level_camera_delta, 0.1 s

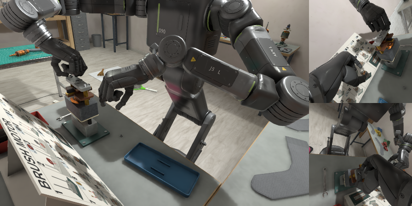R -267 280 595, 0 100 0, 99 0 17, 7, tips 18 31 106, 18 63 108, 6 43 74, -10 40 66, -22 39 60. L -104 286 451, -30 95 -6, 93 31 18, 15, tips 15 -26 124, 15 -68 125, 7 -44 74, -10 -40 66, -21 -39 60. Base. Camera 1303, 3 52 85, 100 -6 0

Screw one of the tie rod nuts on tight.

R500500500500500500493t500505500i501495500m500500500r500500500l500500500 L500500500500500500500t500500500i500501500m500500500r500500500l500500499 B500500500
